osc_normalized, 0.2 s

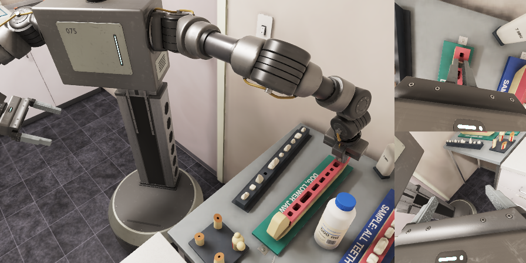R 355 -71 252, -31 79 -52, 95 28 -15, 110. L 172 798 71, -28 20 -94, 59 81 0, 11. Base. Camera 874 498 764, -72 -18 -66, -20 98 -5

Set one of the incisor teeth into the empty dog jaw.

[0.000, 0.000, 0.000, 0.000, 0.000, 0.000, -1.00, 0.000, 0.000, -0.038, 0.000, 0.000, 0.000, 1.00, 0.000, 0.000, 0.000]
